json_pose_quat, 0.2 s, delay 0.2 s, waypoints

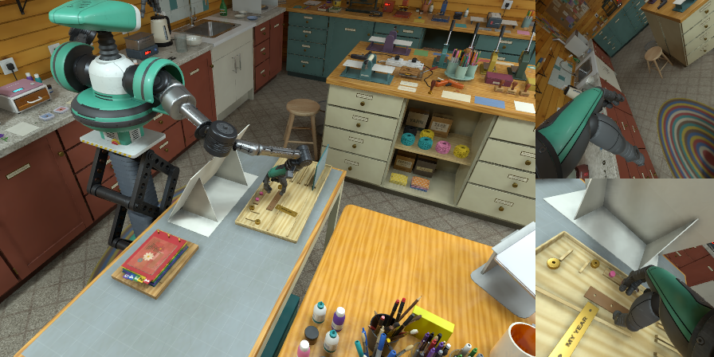R 133 -612 61, 0 -1 -100, -3 100 -1, 37, tips 15 21 124, 24 73 125, 6 74 125, -10 41 66, -21 39 59. L 506 228 584, 0 0 -100, -100 0 0, 96, tips 15 12 123, 21 -106 124, 4 -106 125, -13 -107 122, -28 -104 102. Base. Camera -875 -1044 977, 72 33 -61, 43 -90 1
{"right": {"position": [0.133, -0.612, 0.061], "rotation": [0.001, 0.013, -1.000, 0.004], "gripper": 0.037, "thumb": [0.015, 0.021, 0.124], "index": [0.024, 0.073, 0.125], "middle": [0.006, 0.074, 0.125], "ring": [-0.010, 0.041, 0.066], "little": [-0.021, 0.039, 0.059]}, "left": {"position": [0.506, 0.228, 0.584], "rotation": [0.000, 0.708, -0.707, -0.002], "gripper": 0.096, "thumb": [0.015, 0.012, 0.123], "index": [0.021, -0.106, 0.124], "middle": [0.004, -0.106, 0.125], "ring": [-0.013, -0.107, 0.122], "little": [-0.028, -0.104, 0.102]}, "base": [0.000, 0.000, 0.000]}

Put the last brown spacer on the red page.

{"right": {"position": [0.135, -0.612, 0.049], "gripper": 0.012, "thumb": [0.016, 0.034, 0.121], "index": [0.023, 0.065, 0.124], "middle": [0.006, 0.068, 0.123], "ring": [-0.010, 0.040, 0.065], "little": [-0.021, 0.038, 0.058]}, "left": {"rotation": [0.000, 0.707, -0.707, 0.000]}}
